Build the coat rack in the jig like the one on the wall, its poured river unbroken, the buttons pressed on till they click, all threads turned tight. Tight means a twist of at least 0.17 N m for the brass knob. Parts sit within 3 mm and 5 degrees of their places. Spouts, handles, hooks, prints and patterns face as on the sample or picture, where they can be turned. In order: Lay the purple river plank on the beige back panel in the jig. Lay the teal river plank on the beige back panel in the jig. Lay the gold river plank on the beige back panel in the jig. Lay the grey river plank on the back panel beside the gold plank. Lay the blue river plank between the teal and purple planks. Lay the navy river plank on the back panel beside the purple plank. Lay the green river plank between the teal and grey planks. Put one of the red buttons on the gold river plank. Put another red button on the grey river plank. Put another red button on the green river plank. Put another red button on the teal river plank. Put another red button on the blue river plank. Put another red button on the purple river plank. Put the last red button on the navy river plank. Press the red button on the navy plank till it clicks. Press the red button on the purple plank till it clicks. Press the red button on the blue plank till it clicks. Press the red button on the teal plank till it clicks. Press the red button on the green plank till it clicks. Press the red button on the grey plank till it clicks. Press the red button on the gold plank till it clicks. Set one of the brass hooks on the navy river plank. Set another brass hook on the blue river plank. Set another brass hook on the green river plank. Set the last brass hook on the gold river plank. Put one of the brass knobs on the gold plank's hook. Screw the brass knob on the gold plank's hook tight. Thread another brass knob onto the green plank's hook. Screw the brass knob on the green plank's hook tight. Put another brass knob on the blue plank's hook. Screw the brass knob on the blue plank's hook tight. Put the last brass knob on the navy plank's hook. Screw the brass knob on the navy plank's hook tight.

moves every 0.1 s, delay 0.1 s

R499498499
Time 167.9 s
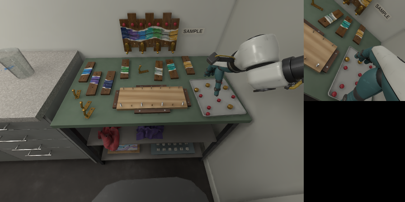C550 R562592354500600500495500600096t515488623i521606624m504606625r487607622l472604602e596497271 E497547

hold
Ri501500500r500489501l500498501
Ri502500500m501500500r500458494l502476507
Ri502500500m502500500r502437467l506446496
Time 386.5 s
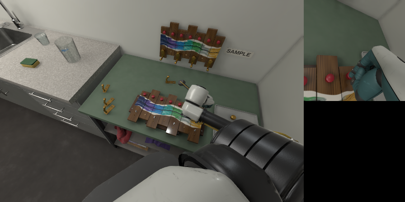C554 R564652351500600500583500556000t521544580i517549625m506544574r490540566l478539560e597601276 E469554

R503509498
R501508499
R501508499
R501508499
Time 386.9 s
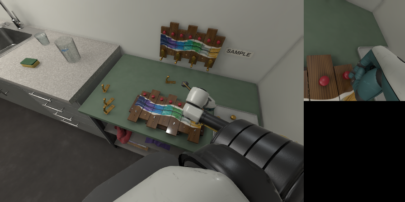C554 R567656350500600501587499549000t521544580i517547624m506544574r490540566l478539560e596603274 E469554

R502511498
R501511498
hold
Ri499505502
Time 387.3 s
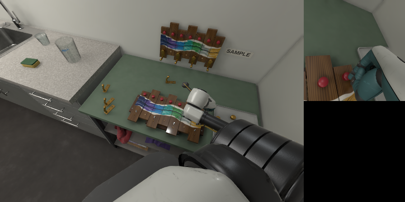C554 R569656351501600502587498550000t521544580i518543623m506544574r490540566l478539560e596603274 E469554

hold
Ri499507502
Ri499508503
R497504499
R496497500i499507502
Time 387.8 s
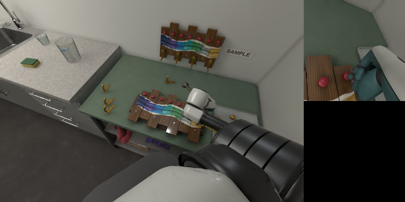C554 R568656351501600502587498550000t521544580i518544623m506544574r490540566l478539560e596603274 E469554

R496493501i498508502
R498489500
R500488498i499503501
R502490497i500501500
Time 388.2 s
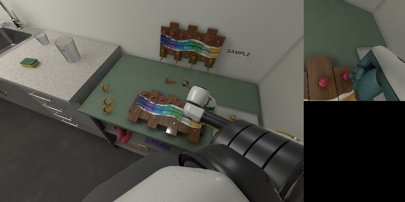C554 R568653350500600500587499550000t521544580i517549625m506544574r490540566l478539560e599598276 E469554

Ri500499500
hold
R498499500
hold
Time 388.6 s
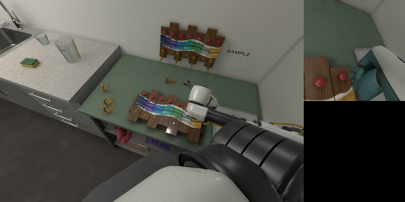C554 R568652349500600500587499550000t521544580i517548625m506544574r490540566l478539560e602593279 E469554

hold
Rt500500502i500503501m500500501
Rt499498518i499517504m500501512
Rt497481538i501532504m499509532
Rt495458540i504545500m499538546l501500500
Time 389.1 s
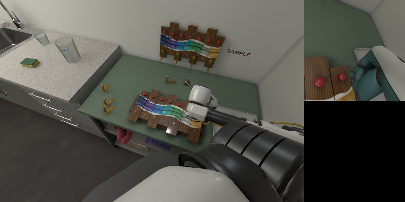C554 R568652349500600500587499550000t521544586i517554626m506543578r490540566l478539560e602593279 E469554

Rt495448523i505539497m501559536
Rt497463505i506528495m501545516
Rt499482498m501527502
Rt500493498i502507498m500511499
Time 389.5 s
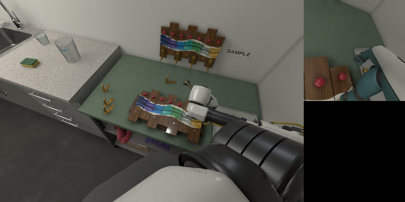C554 R568652349500600500587499550088t515494625i522599626m506596626r490540566l478539560e602593279 E469554

Rt500497499m500506500
hold
hold
R491498504500496500500t500513501i500491501m500491500
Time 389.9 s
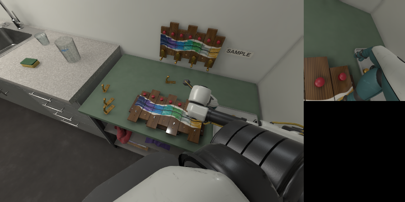C554 R568652349500600500587499550096t515488623i524606624m506606625r490540566l478539560e602593279 E469554

R482497509500491500500t500517502i500488501m500488500
R472497515500485500500t500515501i500487500m500488500
R464496521500481500500t500512500i500489500m500488500
R459496528500476500500t500511500i500488500m500488500
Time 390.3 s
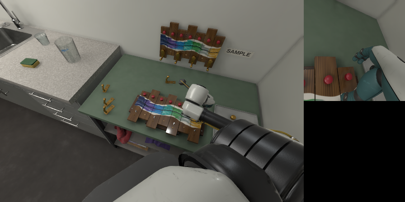C554 R560651354500600500578500563073t515504625i523591625m506593625r490540566l478539560e589610275 E469554

R457496533500472500500t500512500i500488500m500488500
R460496536501471499500t500511500i500489500m500488500
R463495539501470500500t500509500i500488500m500488500
R466494542501470500500t500499500i500499500m500499500
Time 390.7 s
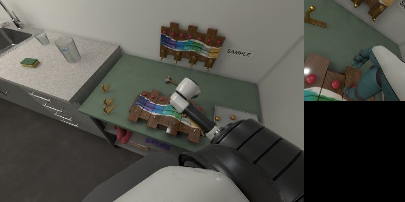C554 R546650366500600500553500585047t515517625i523578625m506580625r490540566l478539560e576619278 E469554

R471494545500470500500t500505499i500497499m500497499r500500499l501501499
R475495547500470500500t500503500i500497500m500495500r500500501l501501500
R480495549501470500500t500504500m500495500r500500501
R484495552501470500500t500499500i500501500m500501500
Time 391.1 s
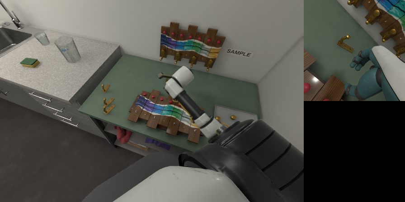C554 R532648387501600499506501600034t515523624i524571625m506572625r490540566l479539559e564619294 E469554

R489495552501472501500t500505499i500498499m500498499r500500499
R493495548501475501500t500499500i500499500m501500500r500500499
R497496542501478500500t500504500i500497500m500497500
R500497531501484500500t500507499i500496500m500497500r500500498l500500498
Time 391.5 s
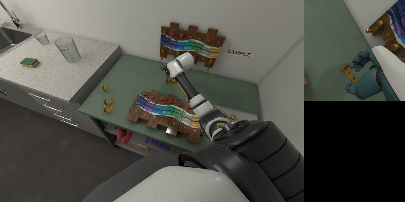C554 R528647405500600500472500596030t515525624i523570625m506570625r490540566l479539560e558613307 E469554

R501498520500490500500t501511498i500494499m500494499r500500497
R501498509500495500500t500497500i500501500m500501500r500500501l500500501
hold
R501498499m500503501
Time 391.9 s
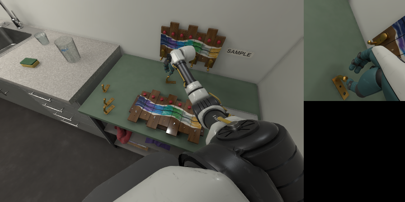C554 R527647415500600499455501589020t516531623i524566625m506567624r490540564l479539558e552607316 E469554

Rt500497501
hold
R500502498
R500508498
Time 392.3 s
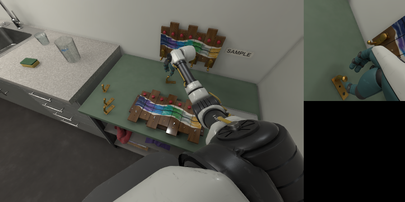C554 R528647416500600500455500589030t515524624i524569625m506570625r490540566l479539560e552607316 E469554

R499513498500499500500
R499514498
R500512498
R500509498
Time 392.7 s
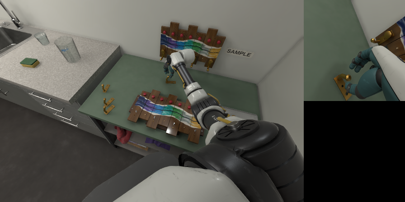C554 R527653415500600500455500589030t515524625i524569625m506570625r490540566l479539560e551608315 E469554

R500504499
hold
hold
R499498498
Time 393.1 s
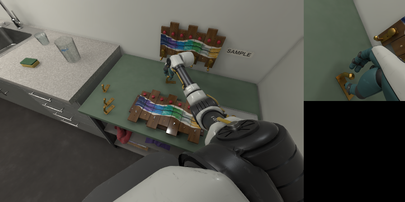C554 R528655415500600500455500589030t515524625i524569625m506570625r490540566l479539560e550608315 E469554

hold
Rt500506500i500496501m500495500
hold
Rt500506500i500495500m500495500
Rt500505500i500493500m500495500
Rt500505500i500493500m500495500
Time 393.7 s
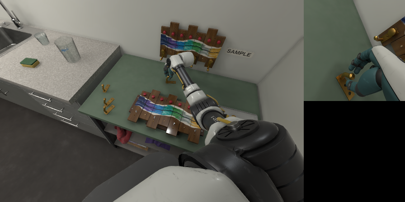C554 R528655415500600500455500589017t515531625i524563626m506564626r490540566l479539560e550608315 E469554

Rt500505500i500494500m500494500
Rt500505500i500493500m500494500
Rt500501500i500498500m500494500
Rt500504499i500497499m500499499
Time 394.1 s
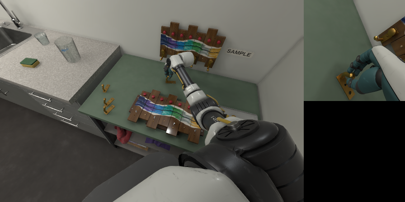C554 R528655415500600500455500589009t515533625i524557627m506558626r490540566l479539560e550608315 E469554

Rt501510497i499496498m500498498r500500498l500500498
Rt501513495i499495497m500497497r500500497
Rt501512496i499495498m500495498r500500497l501500497
Ri499493498m499494498r500500497
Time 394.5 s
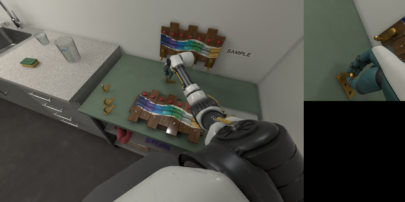C554 R528655415500600500455500589007t515535624i524557625m507559625r490540564l479540558e550608315 E469554

Rr500500497l501501498
Rr500500497l501500498
Rr500500497l500500498
R500494499
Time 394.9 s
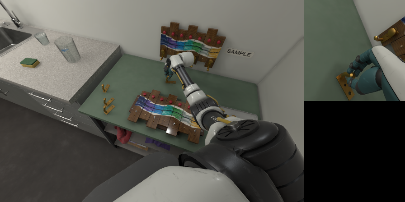C554 R528655415500600500455500589007t515535624i525556626m506558626r490540560l479540555e550608315 E469554

R500488499i498495498r500501497l500500498
R495481493501497500500
R488478482501492500500m500494497l500501498
R481480471500487500500
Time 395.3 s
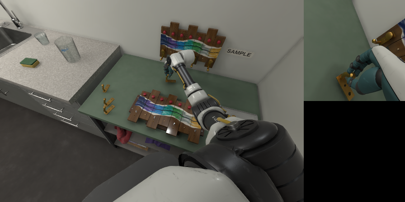C554 R525649412500600501450500587007t515535624i524556626m506558626r490541558l479540553e553609313 E469554

R474482463500483500500r500501499l500501499
R470485457500480500500
R469486456499479500500
R469486457499480500500r499501499l500501499
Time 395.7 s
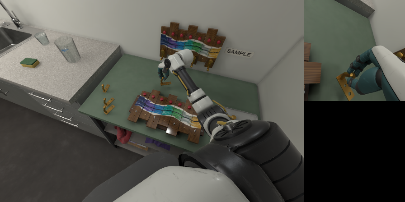C554 R514643397501600501429500571007t515535624i524556626m506558625r490541557l478541552e558613307 E469554

R468486456499479500500
R468488455499479500500
R468492455499479500500
R467495455500479500500
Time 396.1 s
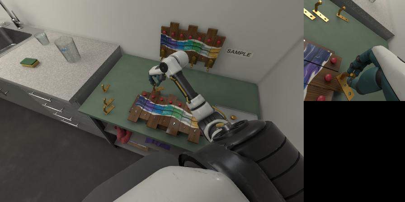C554 R501639378501600501412501547007t515535624i524556626m506558625r490542556l478542551e557617302 E469554

R467496455499478501500
R467495455499478501500
R467495455499478500500
R467496455500479500500
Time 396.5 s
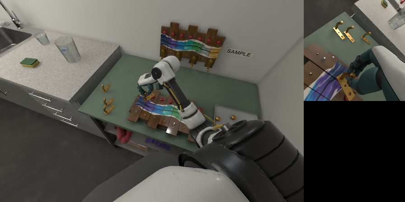C554 R490638362500600501402500521007t515535624i524556626m506558625r490542556l478542551e550621297 E469554

R467496456500479500500
R469499458500480500500
R474503464500483500500
R482508474499488499500
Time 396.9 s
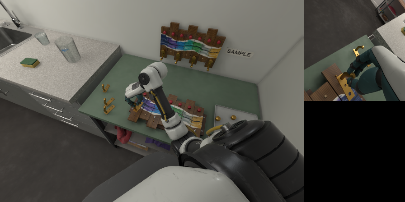C554 R476638343500600501401500489007t515535624i524556626m506558625r490542556l478542551e529628286 E469554

R490511485499493499500
R496510494
R499505498
hold
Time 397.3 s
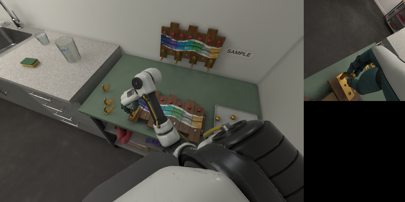C554 R474643340501600500401501483007t515535624i524556626m506558625r490542556l478542551e524628282 E469554

hold
R499500499500498501500
R500501499501497502500
R501502499
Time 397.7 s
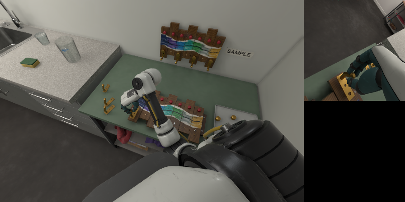C554 R474643340500600500402500481007t515535624i524556626m506558625r490542556l478542551e525628282 E469554

R500501499500499501500
R499501499
R499501499
R499502499
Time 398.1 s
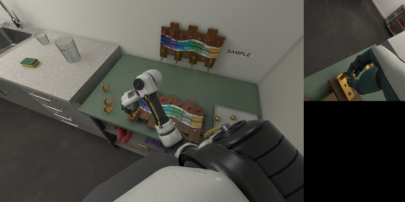C554 R474644340498600501402498480007t515535624i524556626m506558625r490542556l478542551e526629282 E469554

R500503499
hold
hold
R499498499
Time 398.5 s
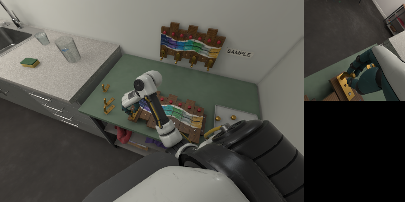C554 R474646339498600501402499480007t515535624i524556626m506558625r490542556l478542551e527629282 E469554

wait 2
R500499499
R500499499500500501500
R500500499
R500501499
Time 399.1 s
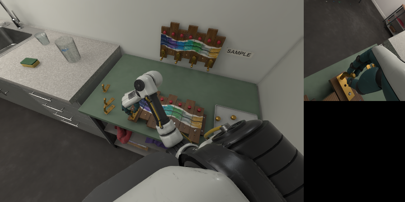C554 R474646340497600500402498480007t515535624i524556626m506558625r490542556l478542551e528629282 E469554

R500502499
hold
R499501499
R499501499
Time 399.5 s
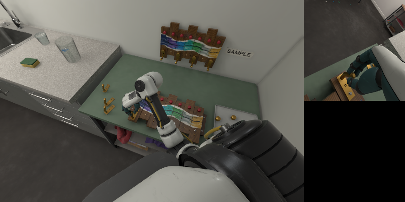C554 R474647340497600500402498480007t515535624i524556626m506558625r490542556l478542551e528629281 E469554

hold
hold
Rt501508498m500495498r500501500
Rt500503499i500498499m500498499
R499497499t500499500i500501500m500501500r500499500
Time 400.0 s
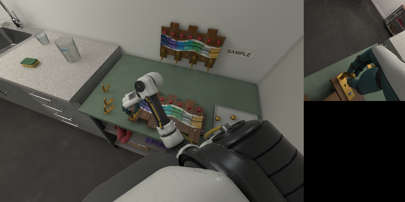C554 R474647340497600500402498480007t515535624i524556626m506558625r490543556l478542551e528629281 E469554

R499495499t500497500i500504500m500503500r500499500
R499489499t500495500i500505500m500505500
R498483500t500489500i500514500m500512500r500499504l501498502
R492478504t500492500i500511500m500509500l500499503
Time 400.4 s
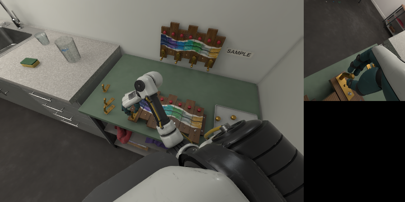C554 R474645340497600501402498480016t515530625i524561625m506562626r490542556l478542551e527629282 E469554

R482477510500499500500i499507500r500499507l501498505
R469486519500498499500l500499503
R458498526500497499500r500500504
R452507529500497499500r500500502l500500502
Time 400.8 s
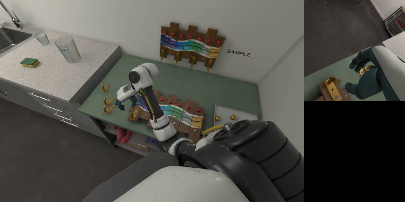C554 R467638344498600500402498479031t515524624i523570626m506570626r490540563l478540556e518625288 E469554

R452510529500497499500i500499500r500500502
R454511529501497499500
R455510528501498500500r500500501l501500502
R458509526501498500500t500501500
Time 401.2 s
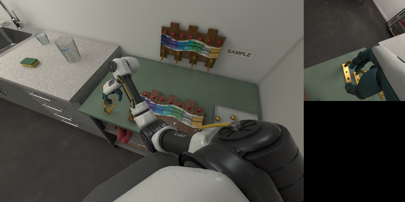C554 R446643358500600499404500473031t515523624i523569626m506570626r490540565l478540558e499612300 E469554

R463508523501498500500
R472506517
R482504511501499500500
R491502505
